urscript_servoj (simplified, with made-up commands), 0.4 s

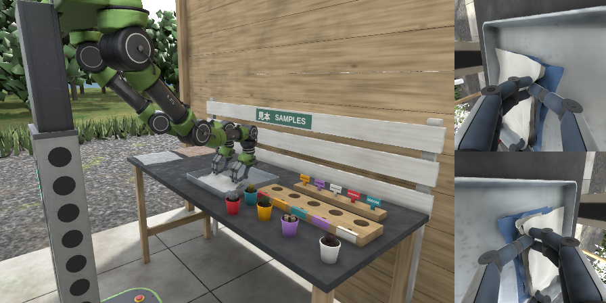R joints -14 37 51 -1 -82 -167, 593 -80 839, -57 0 -82, -82 -1 57, 0, tips 0 -5 141, 12 6 144, -12 7 144. L joints -14 36 51 -1 -82 -166, 592 81 839, -57 0 -83, 83 0 -57, 0, tips 0 6 142, 12 -5 144, -12 -5 144. Torso joints 654. Base. Camera -211 -1118 1320, 57 78 -25, 81 -59 -1
right: servoj([-0.2382, 0.6376, 0.8903, -0.0199, -1.4290, -2.9065])
right: rq_move(255)
right: set_thumb([0.000, -0.005, 0.141])
right: set_index([0.012, 0.006, 0.144])
right: set_middle([-0.012, 0.007, 0.144])
left: servoj([-0.2366, 0.6334, 0.8979, -0.0230, -1.4328, -2.8999])
left: rq_move(255)
left: set_thumb([0.000, 0.006, 0.142])
left: set_index([0.012, -0.005, 0.144])
left: set_middle([-0.012, -0.005, 0.144])
set_torso([0.654])
set_base([0.000, 0.000, 0.0000])

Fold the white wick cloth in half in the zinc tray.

right: servoj([-0.2528, 0.5258, 1.1541, -0.0496, -1.4929, -2.8951])
right: set_thumb([0.000, 0.015, 0.129])
right: set_index([0.012, -0.011, 0.135])
right: set_middle([-0.012, -0.011, 0.135])
left: servoj([-0.2504, 0.5244, 1.1541, -0.0500, -1.4928, -2.8889])
left: set_thumb([0.000, -0.015, 0.129])
left: set_index([0.012, 0.011, 0.135])
left: set_middle([-0.012, 0.011, 0.135])
set_base([0.000, 0.000, -0.0001])
